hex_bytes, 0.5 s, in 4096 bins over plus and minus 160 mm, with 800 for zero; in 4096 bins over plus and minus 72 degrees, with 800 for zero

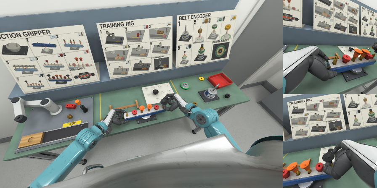R 118 518 304, -75 64 13, 17 0 98, 4, tips 19 33 106, 19 59 108, 6 45 63. L -86 570 248, 76 62 20, 25 0 -97, 17, tips 15 -25 124, 14 -70 125, 6 -45 63. Base. Head -14 54. Camera 615, 0 81 58, 100 0 0

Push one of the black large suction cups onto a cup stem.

7AC8168387D38547C8FFF800800800800800800800800800800800800800800800FB1800800800800800800800800800800800800800800
